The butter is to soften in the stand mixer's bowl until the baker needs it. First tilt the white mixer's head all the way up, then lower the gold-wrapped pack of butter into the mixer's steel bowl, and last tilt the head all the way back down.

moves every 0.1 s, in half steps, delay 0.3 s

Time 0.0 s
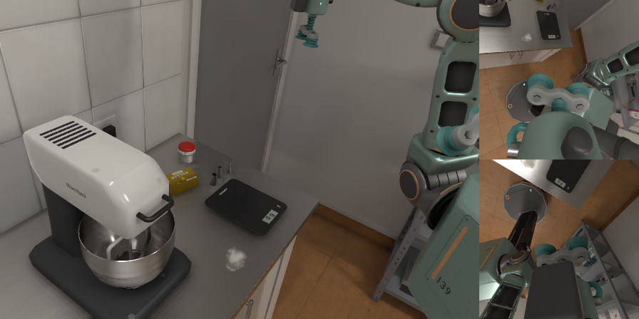C535 R543555444500600500480500598040e593519398 L567542334493574567581465547040e601537238

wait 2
R500506500502500497500
R497514501504498491500e498500499
R492524502505498486500e500500500
R487534501510496482500e498502499
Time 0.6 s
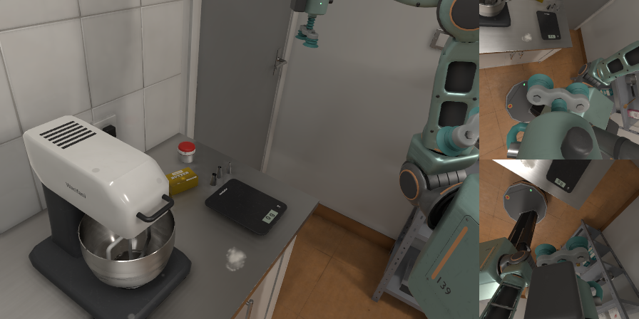C535 R543555444501600501479500598040e593519398 L567542334493574567581465547040e601537238

R482542502515494481500e497502498
R473550501520492482500e497500498
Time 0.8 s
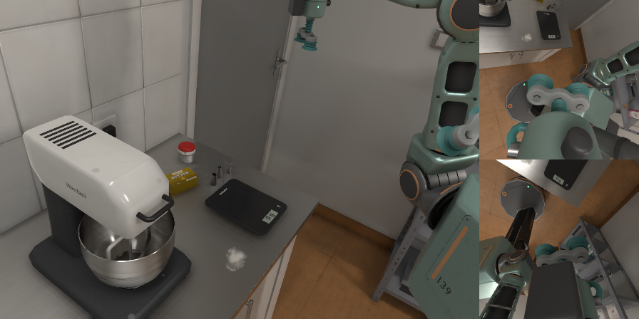C535 R542558444507600502479499598040e593519398 L567542334493574567581465547040e601537238

R462558503526488487500e498500496
R447564503532482495500e499500494
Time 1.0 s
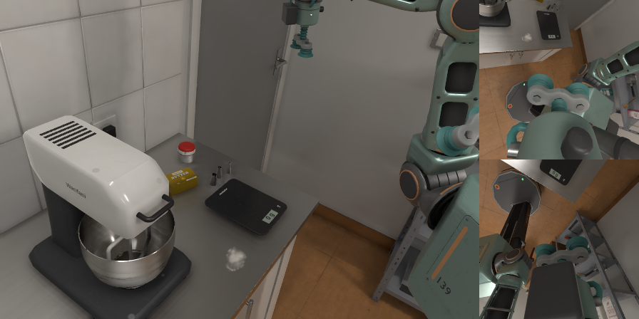C535 R541563445514599508476496597040e592519397 L567542334493574567581465547040e601537238

R432570500534478507500e500502490
R418574492531474522500e502500487
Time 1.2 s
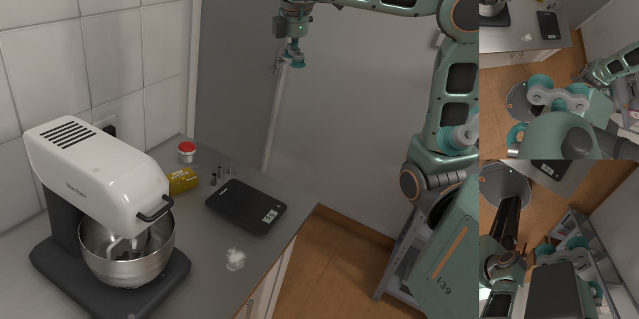C535 R537569445520596518472488595040e591519397 L567542334493574567581465547040e601537238

R407574480527470535500e506500485
R404570463518470549500e508500481
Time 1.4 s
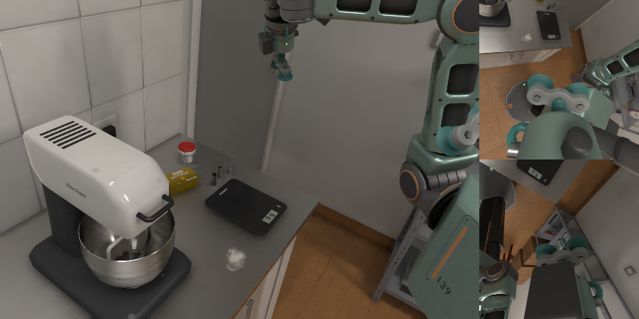C535 R529577445517593532464476590040e590520396 L567542334493574567581465547040e601537238

R408566444503472556500e508500481
R415562422486474559500e506500480
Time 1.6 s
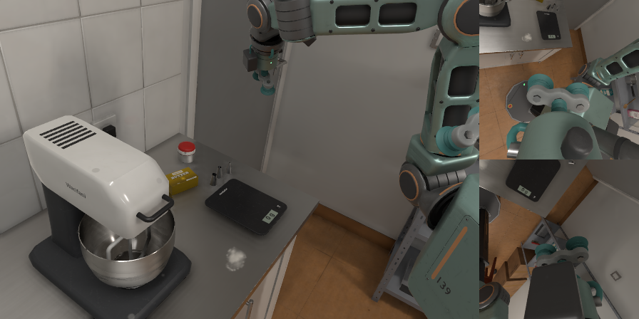C535 R519586443502590543458462583040e590520394 L567543334493574567581465547040e601537238

R430554401472478558500e506500480
R446546385461482556500e507500483
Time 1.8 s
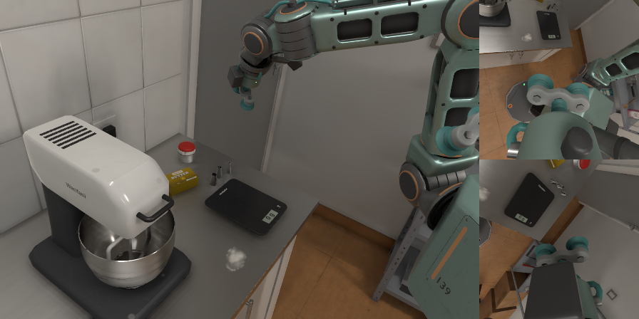C535 R509593438480588544458452577040e590520391 L567543334493574567581465547040e601537238

R462534379452486549500e506500485
R478522380446490543500e504500488
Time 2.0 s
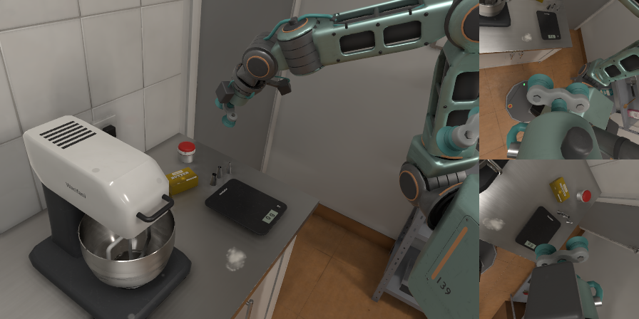C535 R501600427459585533462451579040e591520389 L567542334493574567581465547040e601537238

R491510389443494536500e504500488
R500500405446498529500e503502492
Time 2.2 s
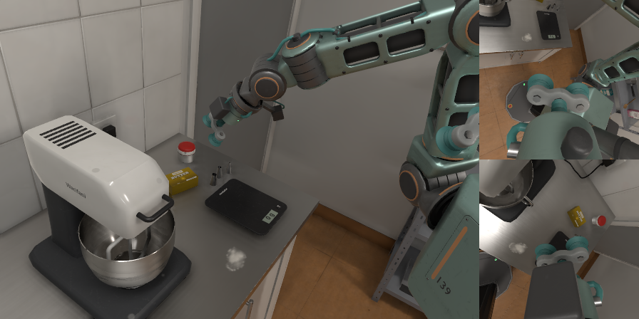C535 R496604414442580516467458585040e591521386 L567543334493574567581465547040e601537238

R504494423452500520500e501502496
R506492441460500516500e499500497
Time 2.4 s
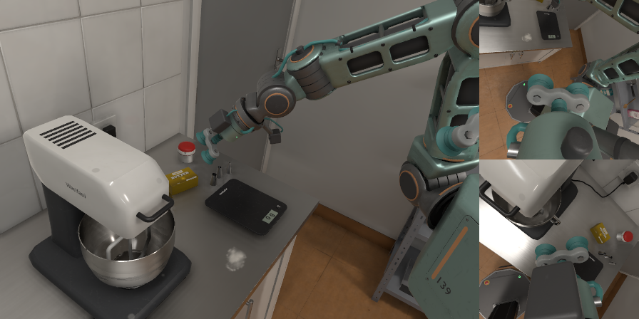C535 R495606401431573499470472591040e591521384 L567542334493574567581465547040e601537238

R506492460470500511500e498500499
R503494478481500506500e499500502
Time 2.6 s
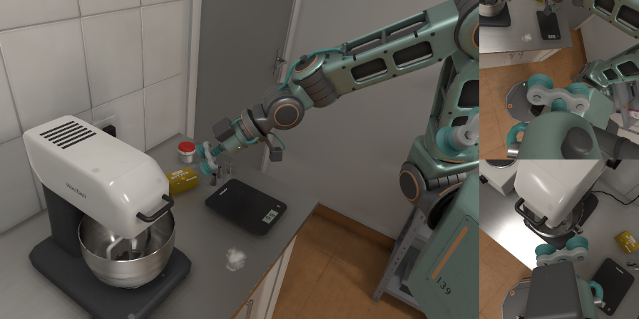C535 R496605393426566487472487595040e592521383 L567542334493574567581465547040e601537238

R503496492
hold
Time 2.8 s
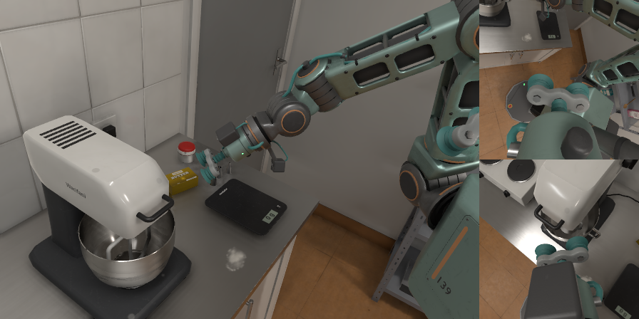C535 R496605388423560480473497596040e592521382 L567542334493574567581465547040e601537238

hold
hold
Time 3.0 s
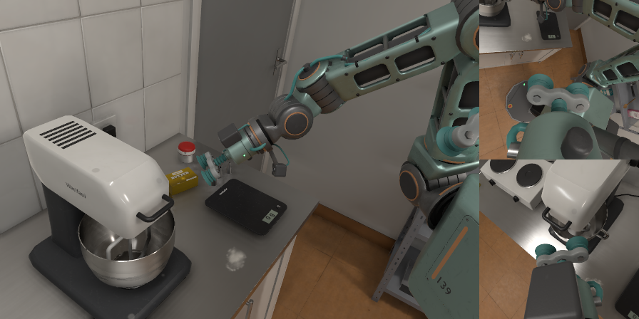C535 R497604387422559478473500596040e592521382 L567543334493574567581465547040e601537238

Re502496518
Re504492537
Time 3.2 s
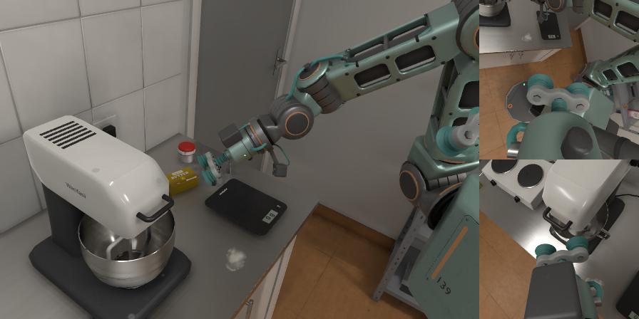C535 R497604387422559478473500596040e592521383 L567542334493574567581465547040e601537238

R499504502e503494541
R493538500e469508517
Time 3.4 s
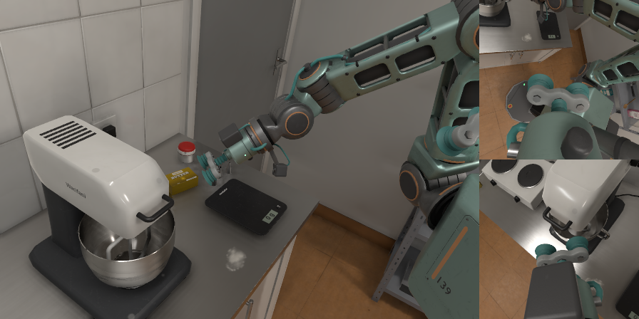C535 R497604387422559478473500596040e592520384 L567542334493574567581465547040e601537238

R484578499e425524499
R476596496501504503500e408536490
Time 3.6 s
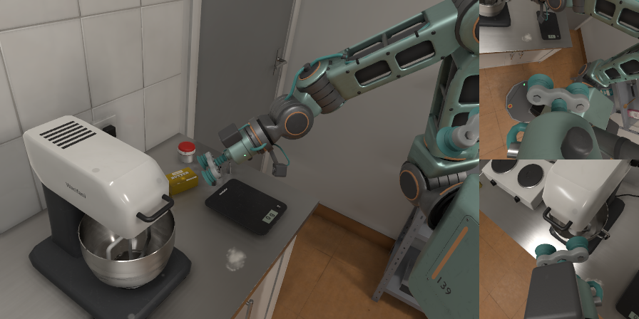C535 R497605387422559478473500596040e592520389 L567542334493574567581465547040e601537238

R471592492500508507500e410544479
R474572489499516516500e425548458
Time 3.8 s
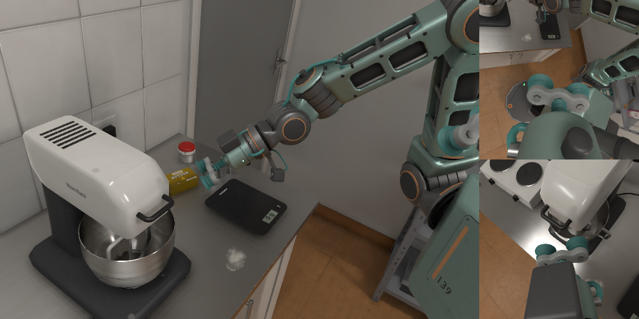C535 R495612387422559478472500596040e584522389 L567542334493574567581466547040e601537238

R476550489499524523500e443548434
R474534485497526525500e458550420
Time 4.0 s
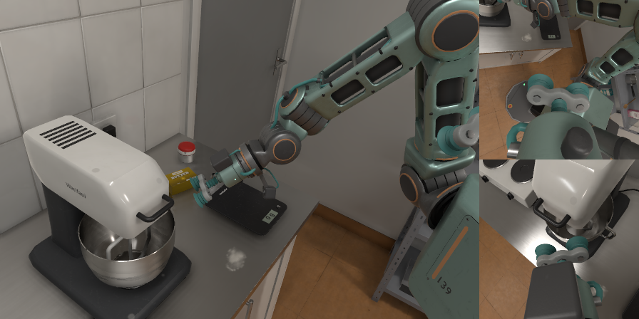C535 R492623386420557480475499597040e574527387 L566543334493574567581465547040e601537238

R466524479498526528500e465556417
R456512479497526529500e465558427
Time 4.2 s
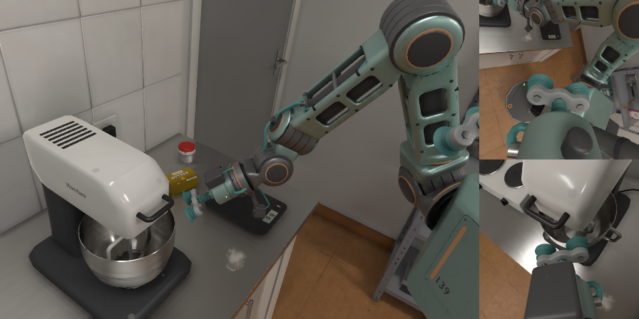C535 R489629385414550487484498599040e568532380 L566543334493574567581465547040e601537238

R452498482495524528500e466554447
R466476489496516519500e482520490
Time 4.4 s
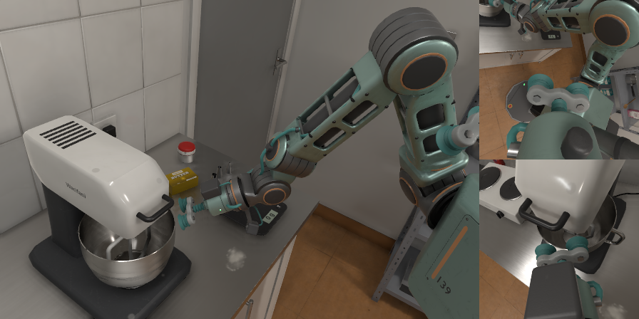C535 R485632383409541495494498600040e563538372 L567542334493574567581465547040e601537238

R486456500500508510500e504480529
R492436509499506504500e524460543
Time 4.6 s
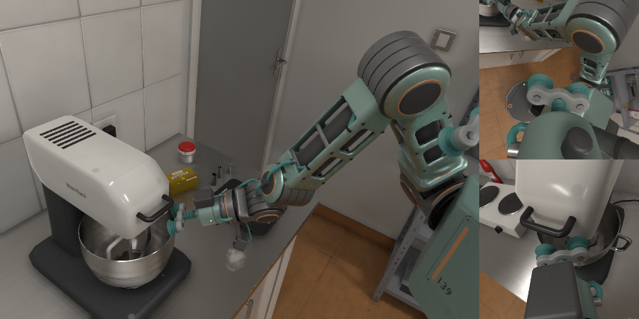C535 R480633381405532502502499600040e560544367 L567542334493574567581465547040e601537238

R485420511501506503500e540454537
R475408515501506503500
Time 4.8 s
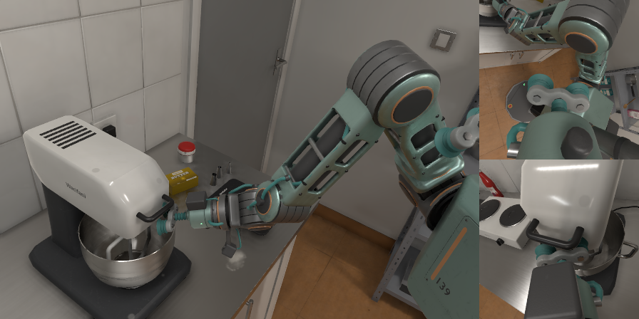C535 R478629380404528505505500600040e560542370 L566543334493574567581465547040e601537238

R469406517501506503500
R464406521502506501500 L500500500
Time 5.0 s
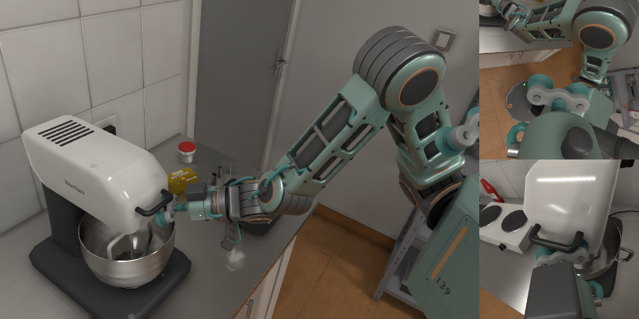C535 R477621381404527507508500600040e563538373 L567542334493574567581465547040e601537238

R460410526502506501500
R457412531501506503500
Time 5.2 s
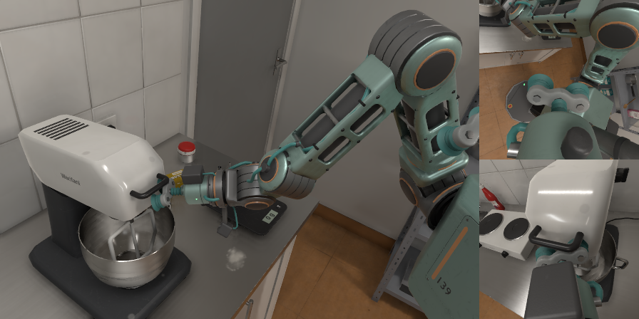C535 R474612382404526509510501600040e568533377 L567542334493574567581465547040e601537238

R454414532501506503500e518486517
R450418534503504502500e509492511
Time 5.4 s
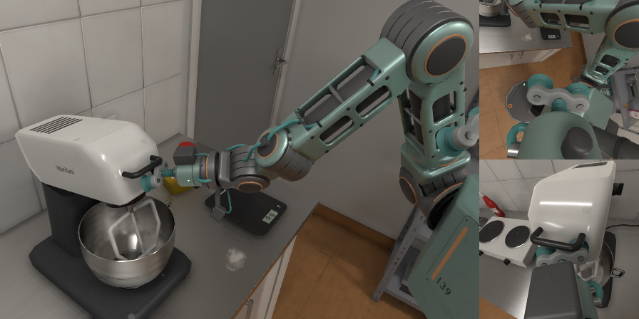C535 R469603385404527512512500599040e571530381 L567542334493574567581465547040e601537238

R445422535503504502500
R446432536503504502500
